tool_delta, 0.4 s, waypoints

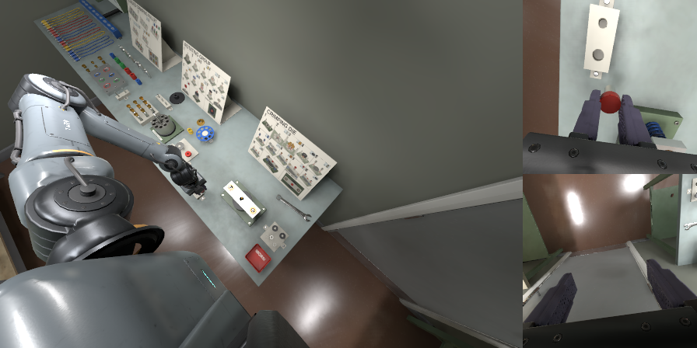R 494 320 -273, 0 100 0, -71 0 71, 94. L -295 820 236, 0 100 0, 71 0 70, 27. Base. Head 45 69. Camera 930, 0 93 36, 100 0 0

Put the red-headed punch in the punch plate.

R500500500 L382578446500500500474 B500500500 E499500
